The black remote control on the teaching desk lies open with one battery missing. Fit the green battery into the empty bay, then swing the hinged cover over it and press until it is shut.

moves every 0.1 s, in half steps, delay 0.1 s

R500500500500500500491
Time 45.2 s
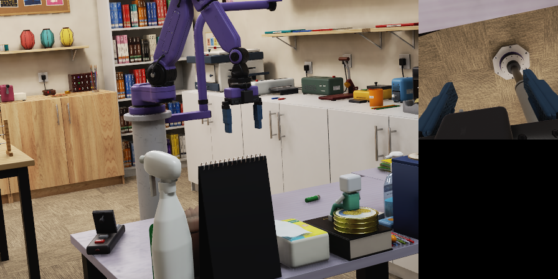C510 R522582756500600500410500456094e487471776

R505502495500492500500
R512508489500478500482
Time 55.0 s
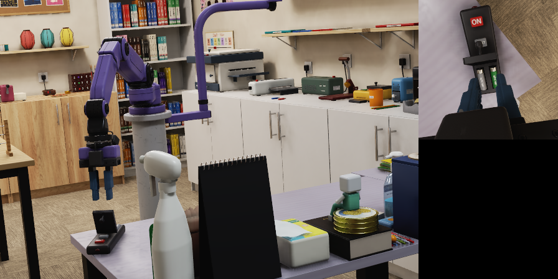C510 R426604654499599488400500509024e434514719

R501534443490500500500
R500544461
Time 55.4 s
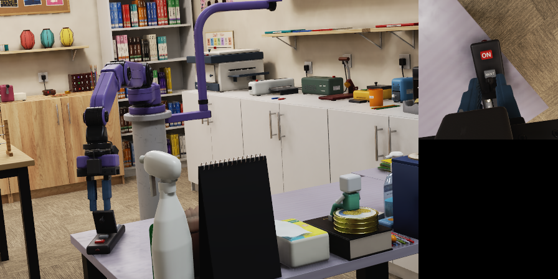C510 R426609641498598482400500509024e434533716

hold
hold
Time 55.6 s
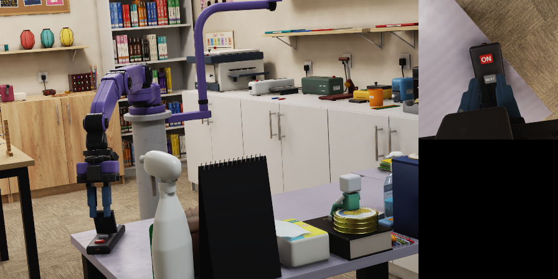C510 R426612640498598482400500509024e434537715

hold
hold
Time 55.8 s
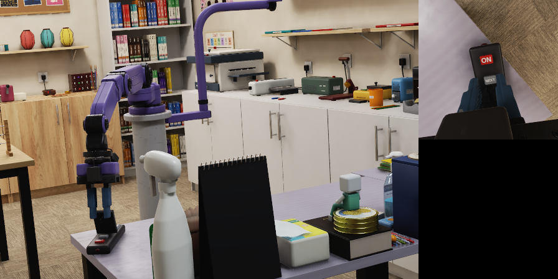C510 R426612640498598481400500509024e434538715

R502502508502500500500
R502502518508500498500
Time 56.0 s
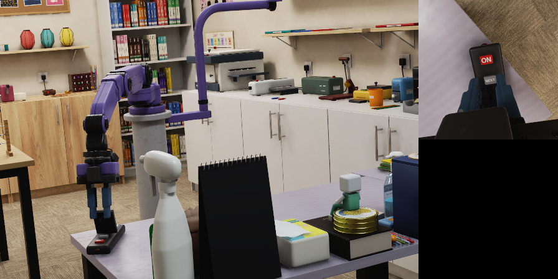C510 R426612640498598482400500509024e434538715

R501496526514500499500
R502490532518500498500
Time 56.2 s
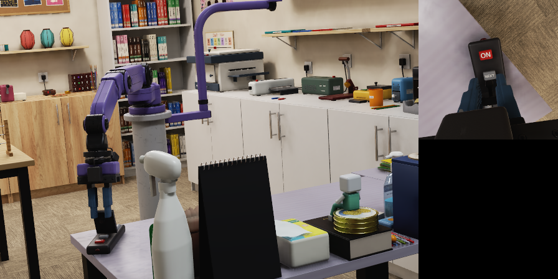C510 R426612643499599485400500509024e434536715

R504488540520500498500
R503492544520500498500
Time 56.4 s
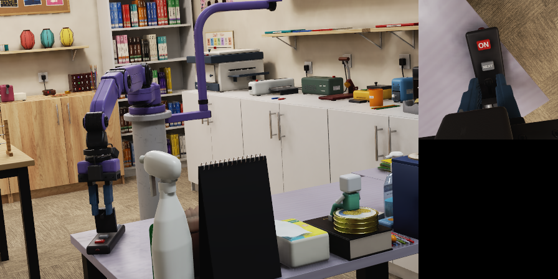C510 R427611647500600493400500509024e434536715

R505502546512500500500
R505512546
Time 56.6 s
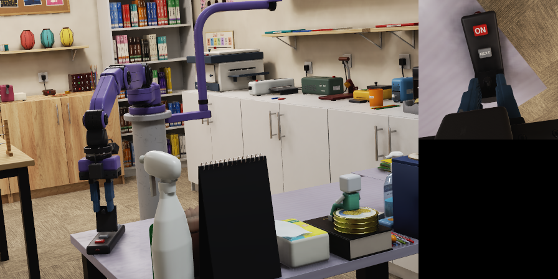C510 R427611652500600499400500509024e434533716

R505524544
R502534538
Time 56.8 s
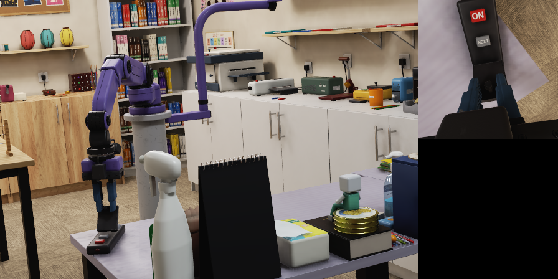C510 R428612657500600500400500509024e434525716

R504538530
R502538522
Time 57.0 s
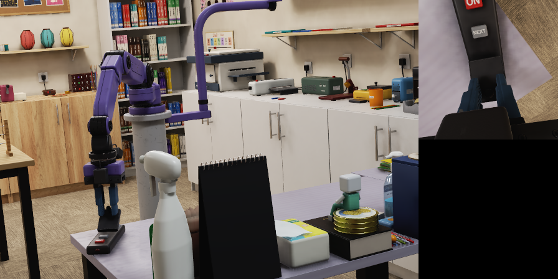C510 R428617661500600500400500509024e434522717

R501530514
R500520508
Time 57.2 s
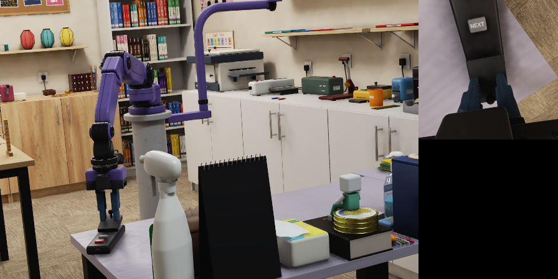C510 R428621663500600500400500509024e434523717

R501514504
R500512502
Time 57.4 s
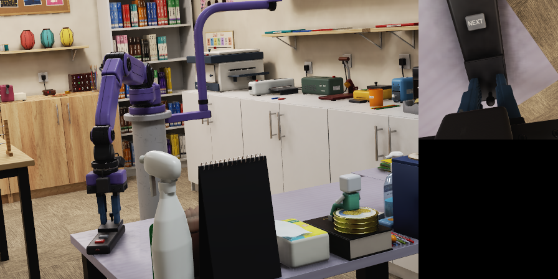C510 R428622663500600500400500509024e434524717

R500508500
hold
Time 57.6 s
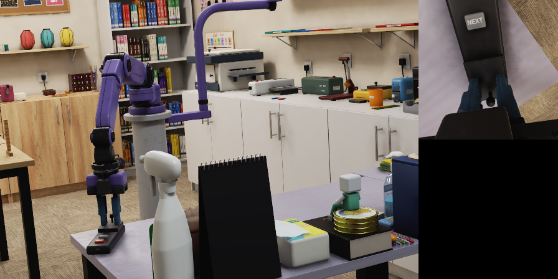C510 R428623664500600500400500509024e434524716

hold
R500496500
R500482500500500500511
R500458502
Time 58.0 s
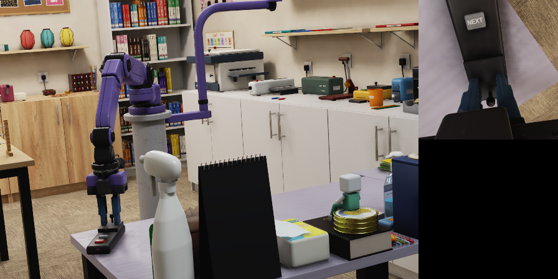C510 R428623664500600500400500509024e434524716

R500436508500500500535
R502418518
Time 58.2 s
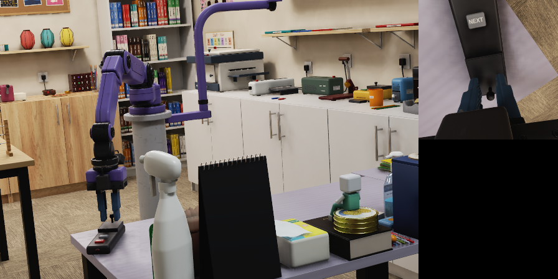C510 R428619664500600500400500509024e434520717

R502410528500500500539
R502420532
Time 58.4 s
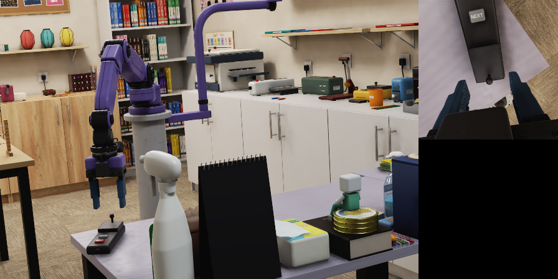C510 R429610666500600500400500509059e435512720

R503436534502500500511
R504458528
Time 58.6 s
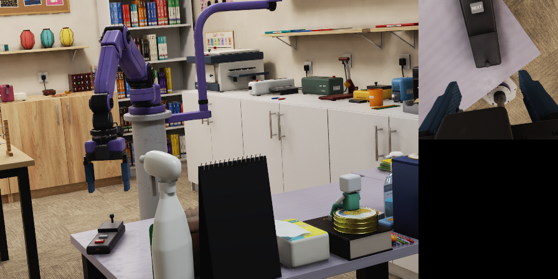C510 R429600669500600499400500509082e435503723

R502476518
R502490508
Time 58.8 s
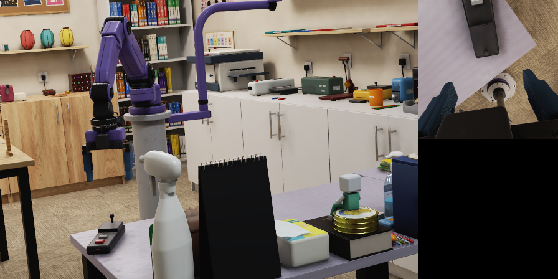C510 R429595673500600500400500509094e436498726

hold
hold
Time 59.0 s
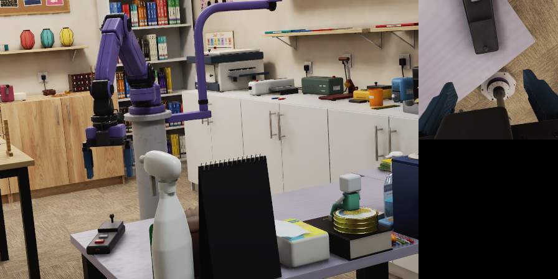C510 R429594674500600500400500509094e436496727

hold
hold
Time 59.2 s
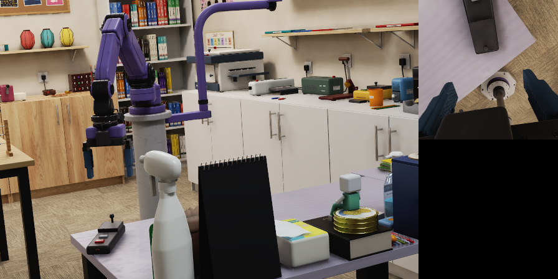C510 R429594674500600500400500509094e436496727

hold
hold
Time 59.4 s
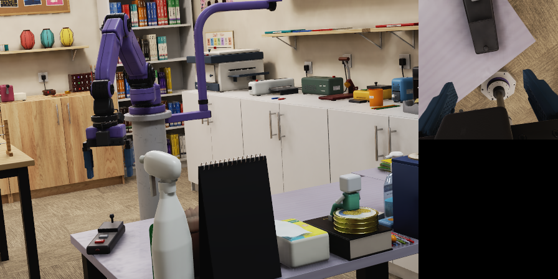C510 R429594674500600500400500509094e436496727

hold
hold
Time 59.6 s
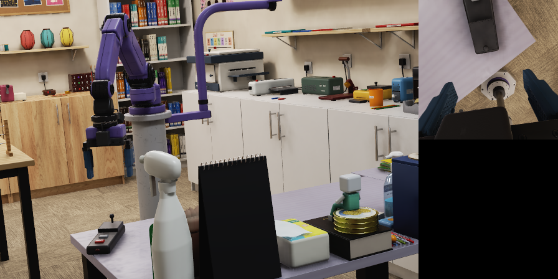C510 R429594674500600500400500509094e436497727

hold
hold
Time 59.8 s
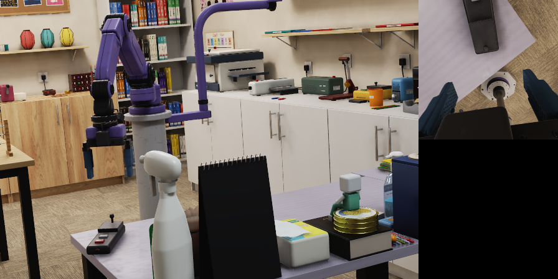C510 R429594674500600500400500509094e436497727

done
